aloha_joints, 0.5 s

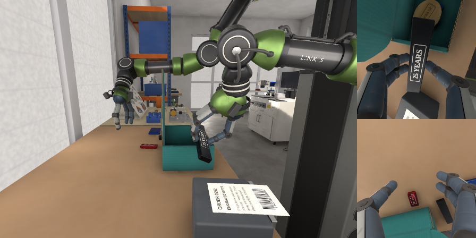R joints 15 24 63 39 -82 94, 617 -294 91, 0 -1 -100, -39 -92 1, 73, tips 0 -46 146, 12 45 147, -12 45 146. L joints -23 -13 111 21 -106 14, 387 26 120, 41 -36 -84, -89 3 -45, 27, tips 0 24 145, 12 -20 147, -12 -21 147. Torso joints 808. Base. Camera 555 440 271, -23 -95 -22, -97 23 1
[-0.399, -0.218, 1.939, 0.358, -1.848, 0.246, 0.21, 0.000, 0.024, 0.145, 0.012, -0.020, 0.147, -0.012, -0.021, 0.147, 0.262, 0.415, 1.102, 0.689, -1.437, 1.643, 0.58, 0.000, -0.046, 0.146, 0.012, 0.045, 0.147, -0.012, 0.045, 0.146, 0.808, 0.000, 0.000, 0.000]

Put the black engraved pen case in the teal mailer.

[-0.521, -0.184, 1.959, 0.045, -1.876, -0.322, 0.10, 0.000, 0.014, 0.142, 0.012, -0.010, 0.144, -0.012, -0.012, 0.145, 0.262, 0.415, 1.102, 0.689, -1.437, 1.643, 0.58, 0.000, -0.047, 0.146, 0.012, 0.044, 0.147, -0.012, 0.044, 0.147, 0.808, 0.000, 0.000, 0.000]
